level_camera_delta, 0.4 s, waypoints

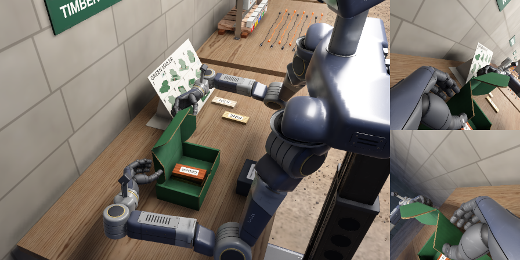R -39 729 990, 11 24 -96, -99 1 -11, 39, tips 15 19 125, 21 73 126, 4 74 125, -13 75 121, -27 76 109. L -138 728 710, 70 24 67, 70 -1 -72, 39, tips 15 -19 124, 21 -73 126, 4 -74 125, -13 -75 122, -28 -77 109. Base. Camera 1767, -1 63 78, 100 1 0

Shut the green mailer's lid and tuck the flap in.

R488500464501492503499t500499499i500500499m500500500r500500500l499499500 L514500535501507503499t500501500i500500500m500500500r500500500 B500500500
